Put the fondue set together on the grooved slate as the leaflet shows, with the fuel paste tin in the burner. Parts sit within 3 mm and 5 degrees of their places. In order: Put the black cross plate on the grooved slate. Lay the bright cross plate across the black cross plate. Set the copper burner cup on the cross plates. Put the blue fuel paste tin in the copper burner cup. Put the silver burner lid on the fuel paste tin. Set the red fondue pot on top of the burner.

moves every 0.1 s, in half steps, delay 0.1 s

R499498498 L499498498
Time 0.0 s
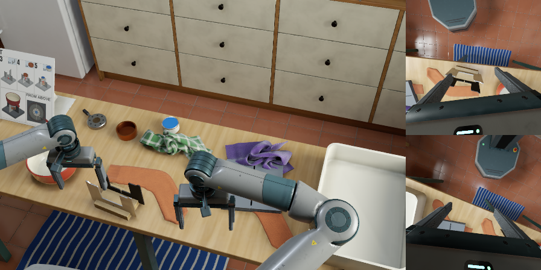C549 R484814440500600500400500506128e561759406 L386825485500600500400500506128e312767445

B503500498
B510500493
B519500486
B529500479
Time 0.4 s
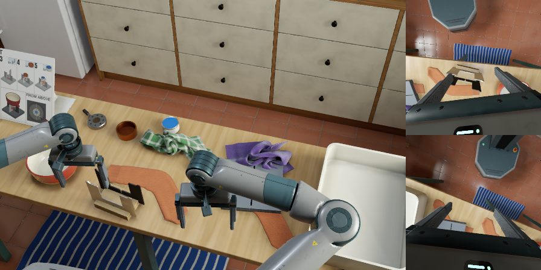C549 R486813441500600500400500507128e562759406 L389824487500600500400500507128e313767448

B537500474
B543499470
B547499467
B550499465
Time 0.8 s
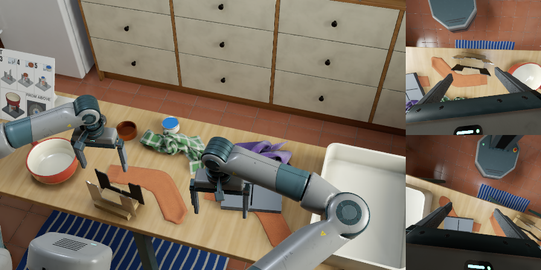C549 R497814452500600500401500515128e568759410 L403825507500600500401500515128e324767470

B550499464
B547499465
B543499468
B538499473
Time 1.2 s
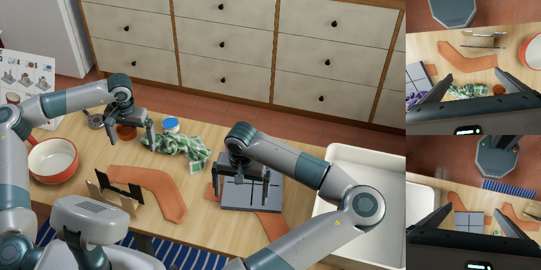C549 R512814464500600500403500526128e578759415 L425825528500600499403500526128e342767501

B531499478
B522500484
B512500491
hold
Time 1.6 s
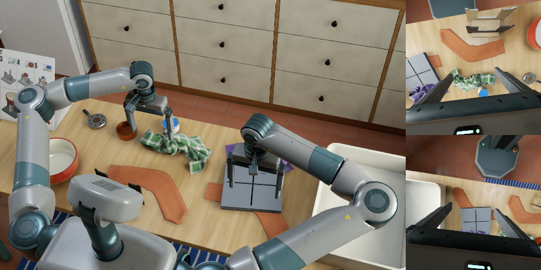C549 R521814470500600500405500532128e585759417 L438825540500600499405500532128e355767519

hold
hold
hold
hold
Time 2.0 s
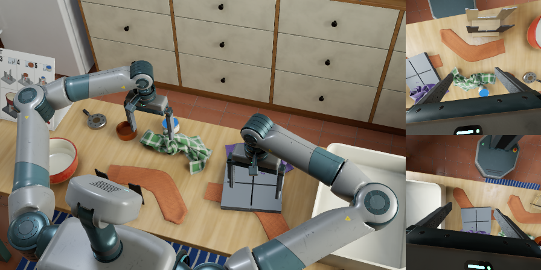C549 R521813469500600500405500532128e586759417 L438824539500600500405500532128e356767520

hold
hold
hold
hold
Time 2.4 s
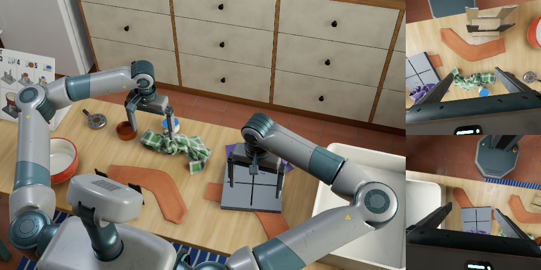C549 R521814470500600500405500532128e586759417 L438825539500600500405500532128e356767520

hold
hold
R473504507500510500492 L483486508500494500486
R445508517500520500479 L465472519500488500461
R410514530500532500500 L440454535500478500500
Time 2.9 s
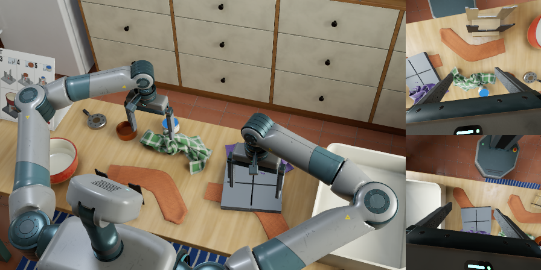C549 R520814470500600500406500533120e585759418 L438824540500600500405500531128e356767520

R389518538500540500486e438480605 L422444546500472500464
R374522545500546500500e425476616 L414436552500468500500
R370522545500548500487e416476615 L411432555500466500486
R368522545502550501500 L411430555500466500500
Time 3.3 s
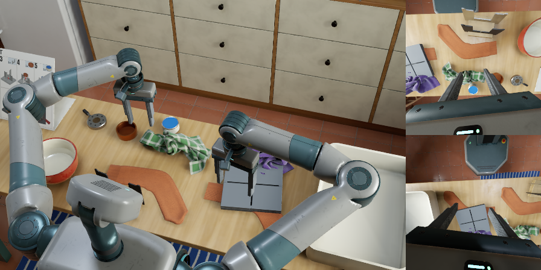C549 R504817476500600499415500552093e576756434 L427816547500600500401500517063e348763518

R369522543502550501486 L411430555502466501490e462466481
R371522544502550501500 L412432553502464501500e463456477
R370524545502550501488 L412434551502464501491e468444474
R370522545501550502500 L419442549502464501500e477452479
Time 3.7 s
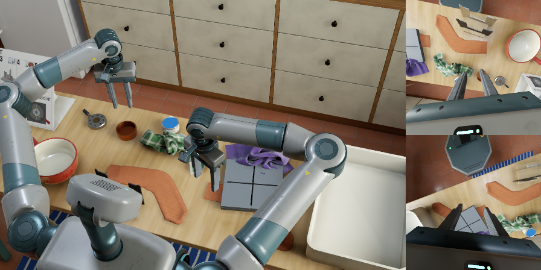C549 R482821484501600499433501575066e560752453 L412805556500600500400500497039e340757515

R371524544501548502495 L429454544500464500500e486468485
R373524544501548502500 L444476536500470500500
R372524546502550501496 L457494525502480501500
R372522546502550501500 L475502514501490502500
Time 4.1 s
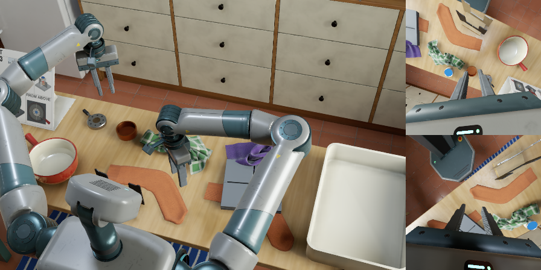C549 R460825492501600499457501590049e540751467 L399797565501600499403501476030e336751511

R372522546502550501495e374504553
R373522544503548503500e374506545
R373522544503548503496
R377522543502550501500
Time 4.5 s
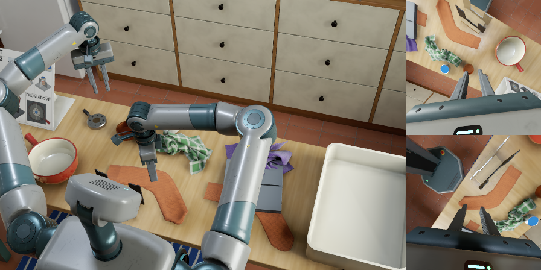C549 R438829500501600499485501599040e518751476 L396797567500600500404500472030e335751511

R381522542502550501496 L501498496
R395522538502550501500
R409522532503548503500
R419530528503544503500
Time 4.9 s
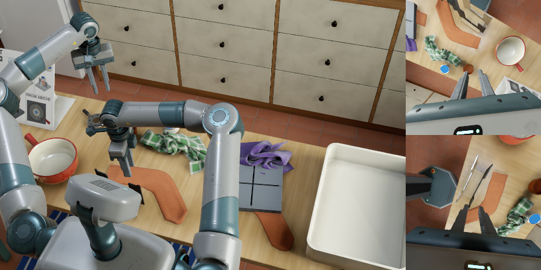C549 R417834507501600499514501599032e497754481 L395797567500600500404500472030e335751511

R423538528504538501500
R437546523502530501500
R454546516502522501497
R477534508501514502497
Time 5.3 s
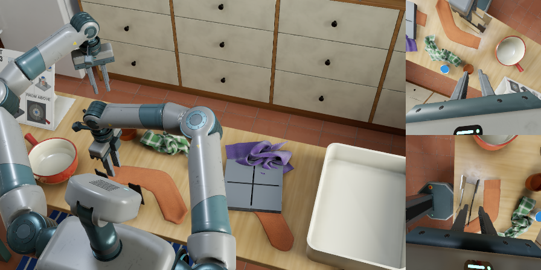C549 R404840512501600499537500593032e482758482 L396797567500600500404500472030e335751511

R493518502501508502497
R501506498502504501497
hold
hold
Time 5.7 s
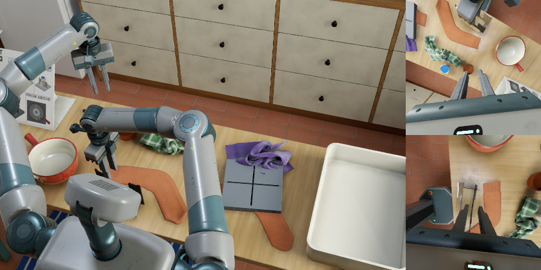C549 R401844513500600500543500590029e479761483 L396797567500600500404500472030e335751511

hold
hold
hold
hold
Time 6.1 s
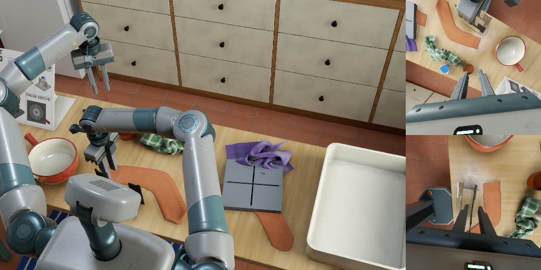C549 R401845513500600500543500590029e479761483 L396797567500600500404500472030e335751511

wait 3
R504496495 L504496495
L504494493
hold
L502496494
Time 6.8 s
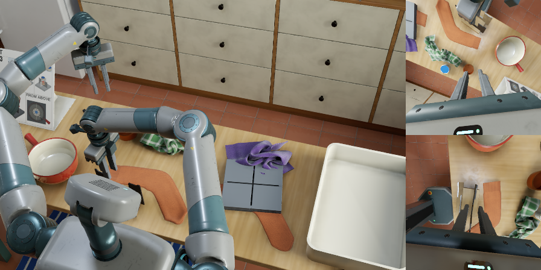C549 R401844513500600500543500590029e479761483 L396797566500600500404500472030e335751511

hold
hold
hold
R501522498
R501550498499498502500
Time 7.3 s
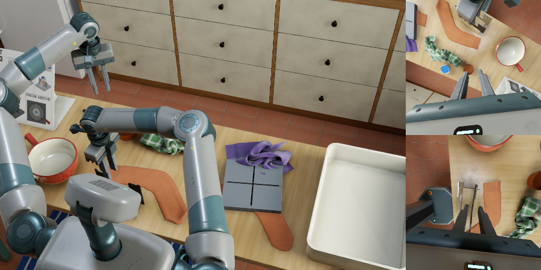C549 R401844513500600500543500590029e479761483 L396797566500600500404500472030e335751511

R502582499
R502598499
R502598499
R501588496
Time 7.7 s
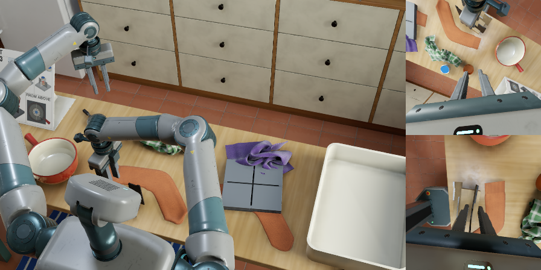C549 R401858513500600499543501590029e479768484 L396797566500600500404500472030e335751511

R501568498
R501550496
R501530498
hold
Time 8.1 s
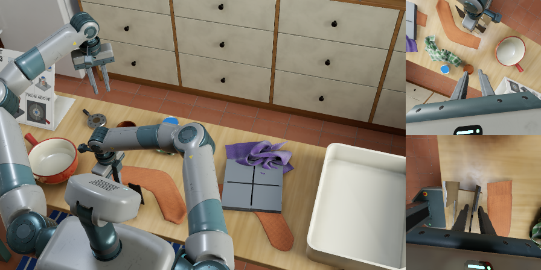C549 R401870513500600499543501590029e478777485 L396797566500600500404500472030e335751511

R501504498
hold
R501498496500500500471
R501498496
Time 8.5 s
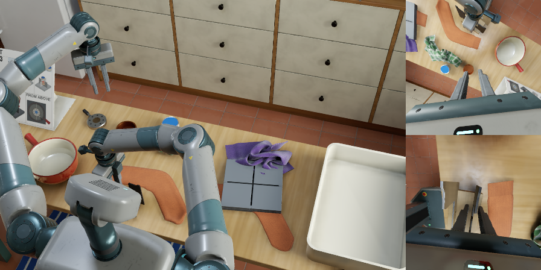C549 R401871513500600500543501590029e477778485 L396797566500600500404500472030e335751511

hold
hold
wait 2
R501478496
R505458497
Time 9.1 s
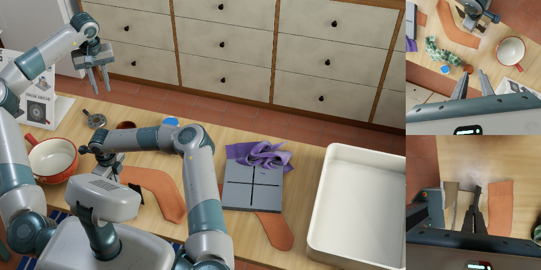C549 R401871513500600500543500590004e477778485 L396797566500600500404500472030e335751511

R517432499500498500500
R538418499501496498500
R570424502501492498500e563446498
R603440503499490498500e591454495
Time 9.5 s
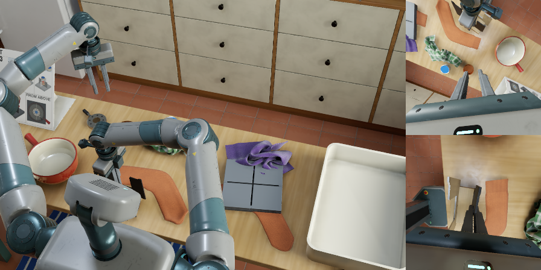C549 R404861513500600500541500591004e481772484 L396797566500600500404500472030e335751511

R624462503499490498500e606468493
R634476504499490498500e614480489
R637486502499490498500e613486485
R637490502499490498500
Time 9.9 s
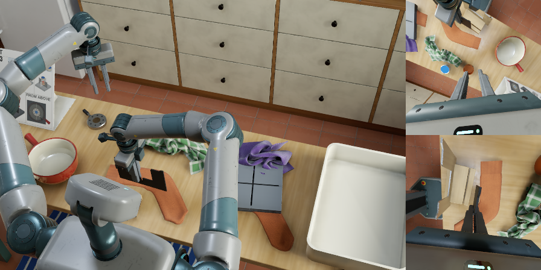C549 R425855515500600500536500593004e498765483 L396797566500600500404500472030e335751511

R637492500499490498500
R637492500499492498500
R639494503499492498500
R639494503499492498500
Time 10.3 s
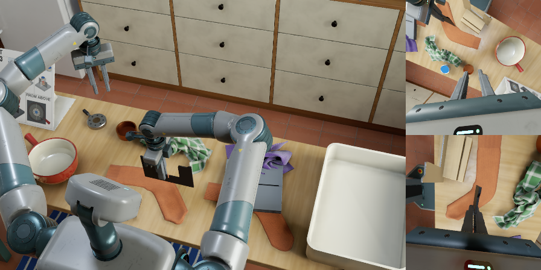C549 R448854515501600500530500595004e518763479 L396797566500600500404500472030e335751511

R639494503499492498500
R637492502499492498500
R637492502499490498500e589498453
R637492502499490498500e585500450
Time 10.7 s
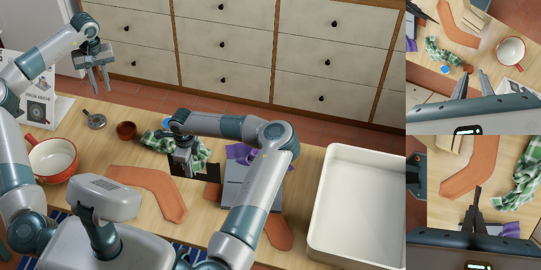C549 R471854517502600499525500597004e536764472 L396797566500600500404500472030e335751511

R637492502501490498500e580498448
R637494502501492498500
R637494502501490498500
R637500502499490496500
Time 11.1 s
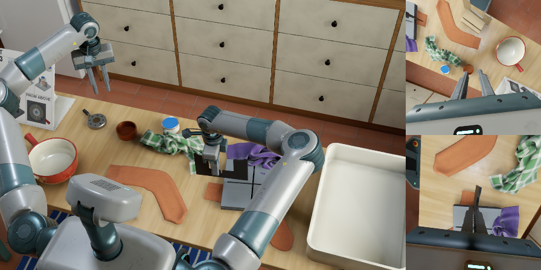C549 R494854518502600499520500598004e551763463 L396797566500600500404500472030e335751511

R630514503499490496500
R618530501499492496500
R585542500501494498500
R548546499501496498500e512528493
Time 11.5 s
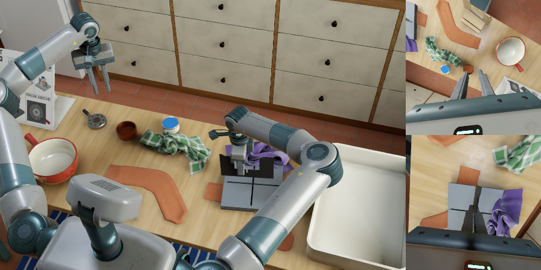C549 R515857519504600499514501599004e562766455 L396797566500600500404500472030e335751511

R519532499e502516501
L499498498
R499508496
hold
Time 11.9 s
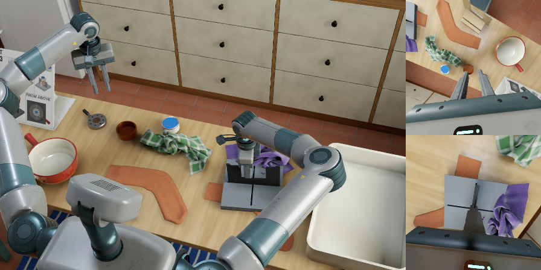C549 R519862519504600499513500599000e564769453 L396797566500600500404500472030e335751511

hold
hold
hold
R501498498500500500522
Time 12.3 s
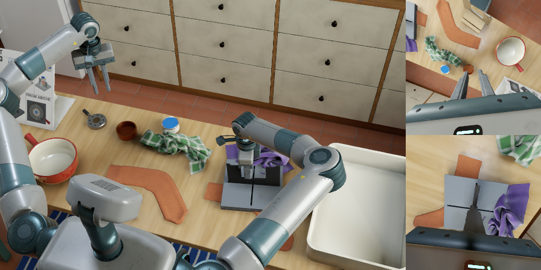C549 R519863519504600499513500599000e564769453 L396797566500600500404500472030e335751511

hold
hold
hold
hold
R501508496
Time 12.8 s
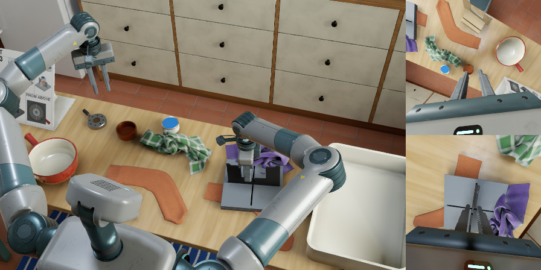C549 R519863519504600499513500599022e564769453 L396797566500600500404500472030e335751511

R501520496501500498500
R503530497
R501532496
R501522498
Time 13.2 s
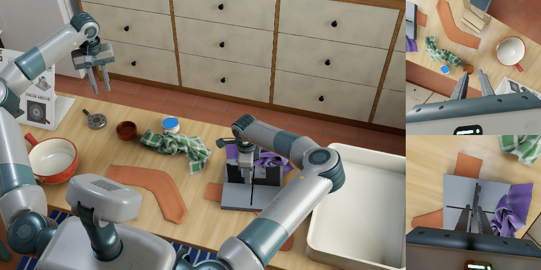C549 R519866519505600499513500599022e564771454 L396797566500600500404500472030e335751511

R501512498
hold
hold
R501498498500500500478
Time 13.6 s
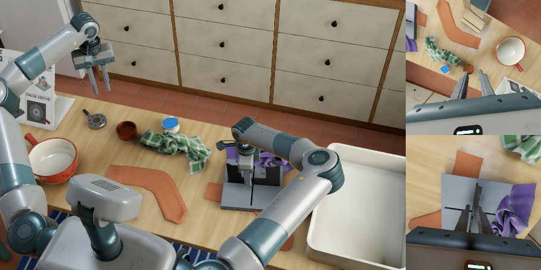C549 R519869519505600499513500599022e564773454 L396797566500600500404500472030e335751511

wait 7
R499498498
hold
hold
hold
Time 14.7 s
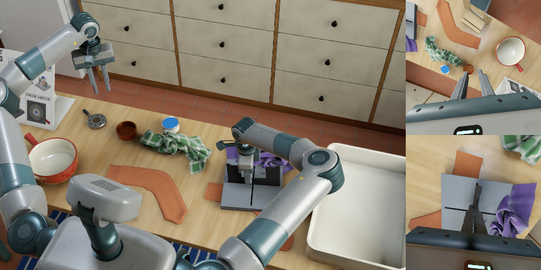C549 R519869519505600499513500599004e563773454 L396797566500600500404500472030e335751511

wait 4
R496496499
R492494498
R492496498501500502500
R494500498503500505500
R499504498502500507500
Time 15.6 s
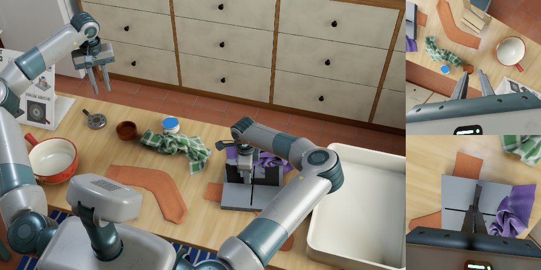C549 R518869519505600499513500599004e563773454 L396797566500600500404500472030e335751511

R501506498502500507500
R501506498
hold
hold
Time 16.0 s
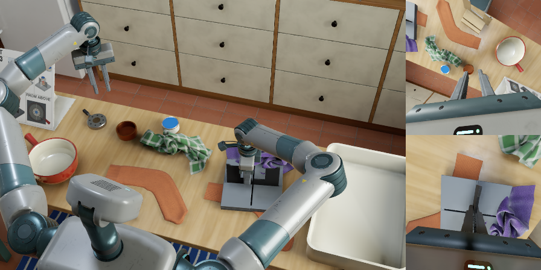C549 R518870519500600501513499599004e565775452 L396797566500600500404500472030e335751511

R501502498500500500518
hold
hold
hold
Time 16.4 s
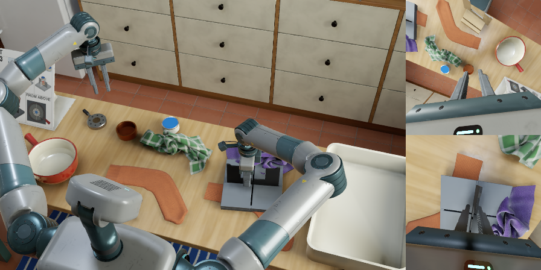C549 R518870519500600500513500599022e565775452 L396797566500600500404500472030e335751511

R501494496 L500500492
R501472496 L503510476500494500500
R501444498 L505524454500486500500
R499416498 L507540425500476500500
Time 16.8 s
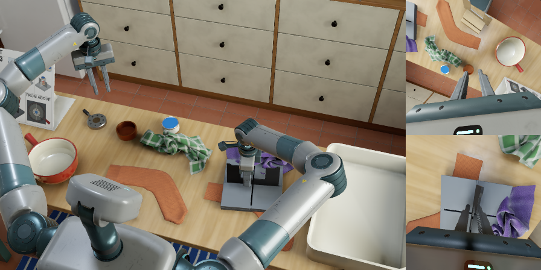C549 R518869519500600500513500599022e565774452 L396798565500600500404500471030e334751510

R499398496 L507552404500470500500
R500386494e499438489 L509560390500466500500
R508384488 L511562384500464500500
R525390466 L513564383498464499500
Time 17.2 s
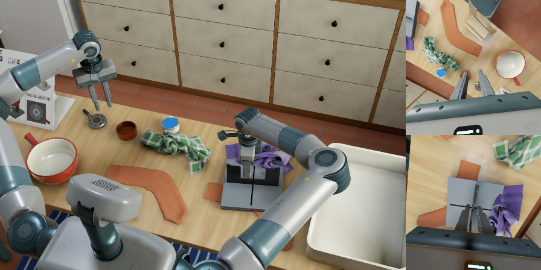C549 R518854518500600501513499599022e566766450 L397806551499600501410500457030e326755508

R543402438 L513566383499464498500e467522486
R562414416 L514566381499464498500e472518488
R572426402 L514564381498462499500e479516492
R576436397 L512562381498462499500e487518496
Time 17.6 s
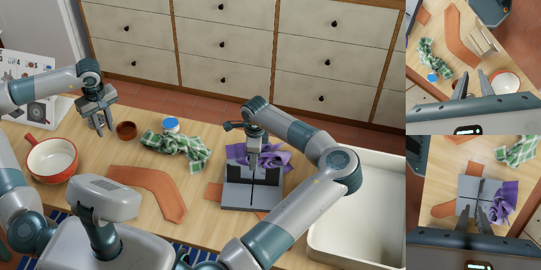C549 R524837510500600501513499599022e572757440 L400817532500600501421500439030e320758505

R577444393 L511564384498462499500e492520500
R577446393 L512564389498462499500e499518504
R577446393 L510564393498460499500e506518508
R577446393 L510566403498462499500e511520512
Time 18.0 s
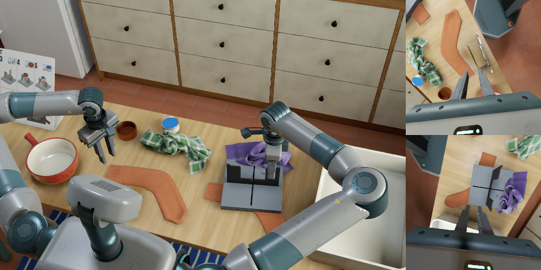C549 R537827493500600501513499599022e583754421 L402828513499600501436500423030e318761504

R577446393 L509566413498468499500
R576452395 L506560435498476499500
R573462398 L505552456498484499500
R560484417 L500534477499490498500
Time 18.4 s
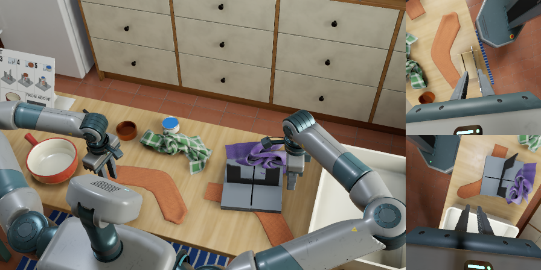C549 R550818476500600501513499599022e590755400 L403839499499600501453500412030e320765506

R543504440e511518441 L499518489
R523510465
L498502499500500500500
R502502494 L498500499
